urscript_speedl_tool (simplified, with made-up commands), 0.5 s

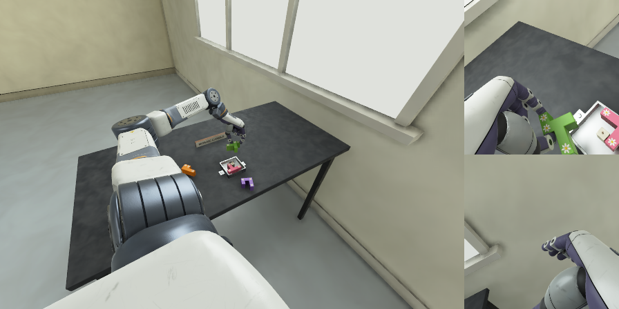R 468 268 130, 6 44 90, 100 -4 -5, 96, tips 15 -12 123, 21 106 124, 4 106 125, -13 107 122, -28 104 102. L 18 506 645, 3 98 -18, -98 -1 -18, 13, tips 15 -28 124, 16 -68 125, 6 -45 63, -10 -42 56, -22 -41 51. Camera 606, 0 67 74, 100 0 0

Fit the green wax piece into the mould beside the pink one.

right: speedl(in_tool([0.000, 0.000, 0.000, 0.00, 0.00, 0.00]), a=5)
right: rq_move(0)
right: set_thumb([0.000, 0.000, 0.000])
right: set_index([0.000, 0.000, 0.000])
right: set_middle([0.000, 0.000, 0.000])
right: set_ring([0.000, 0.000, 0.000])
right: set_little([0.000, 0.000, 0.000])
left: speedl(in_tool([0.045, -0.009, 0.008, -0.13, 0.00, 0.71]), a=5)
left: rq_move(254)
left: set_thumb([0.000, 0.000, 0.000])
left: set_index([0.000, 0.000, 0.000])
left: set_middle([0.000, 0.000, 0.000])
left: set_ring([0.000, 0.000, 0.000])
left: set_little([0.000, 0.000, 0.000])
